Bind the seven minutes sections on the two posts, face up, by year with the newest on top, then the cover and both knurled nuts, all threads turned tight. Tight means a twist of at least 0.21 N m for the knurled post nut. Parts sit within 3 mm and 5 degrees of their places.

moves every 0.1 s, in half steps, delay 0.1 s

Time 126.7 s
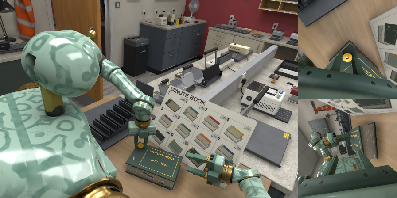C531 R549652387412517544516599493060e567609305 L504664415500600500600500507029e450586458

L499500498500614500500e507472492
L499500498500614500500
L499502498500614500500
L499502498500614500500
L499502498500614500500
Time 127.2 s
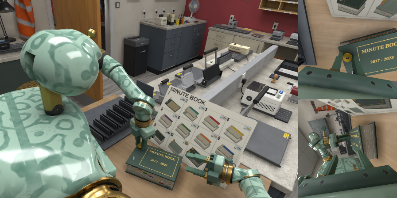C531 R549652387412517544515599492060e567608305 L504664415500600500557500418029e452580456

L499502498500614500500
L499502498500614500500
L500502500500614500500
L500502500500614500500
L500500500500610500500
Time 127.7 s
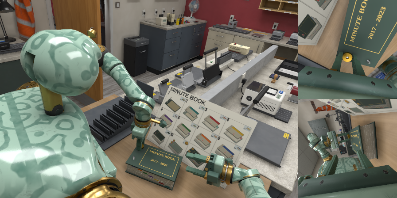C531 R549652387412517544516599493060e567608305 L504664415500600500459500409029e453576455

L500500500500576500500
L500500500500540500500
L500500500500522500500
L500500500500518500500
L500500500500516500500
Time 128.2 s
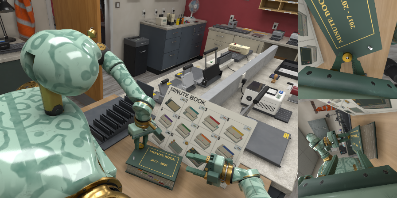C531 R549652387412517544516599493060e567608305 L504664415500600500415500447028e454574454

L500500500500516500500
L500500500500518500500
L500500500500518500500
L500500500500518500500
L500500500500518500500
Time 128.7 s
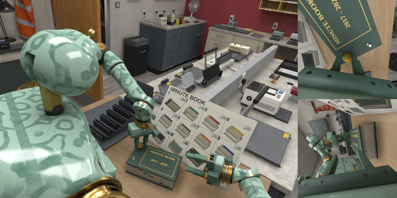C531 R549652387412517544516599493060e567608305 L504664415500600499409500459028e454574454

L500500500500518500500
L500500500500518500500
L500500500500518500500
L500500500500518500500
L500500500500518500500
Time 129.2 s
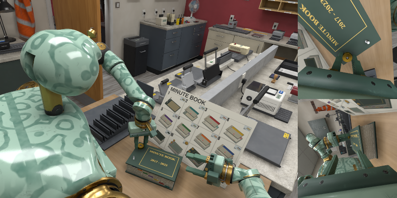C531 R549652387412517544516599493060e567608305 L504664415500600499404500473028e454573454

L500500500500518500500
L500500500502518499500
L500500500502518499500
L500500500500498500500
hold
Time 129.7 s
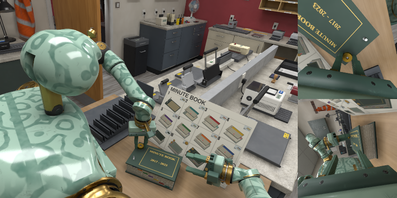C531 R549652387412517544516599493060e567608305 L504664415500600500401500487028e454573453

hold
hold
hold
L500500500500498500518
hold
hold
